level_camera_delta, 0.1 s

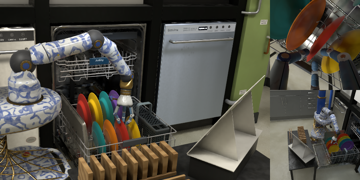R -10 854 1735, -2 97 -23, 86 14 49, 32, tips 0 -24 146, 21 12 147, -21 12 147. Base. Camera 1264, 2 36 93, 100 -6 0

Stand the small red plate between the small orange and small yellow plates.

R502476499500500500502t500498500i502500500m498501500 B500500500
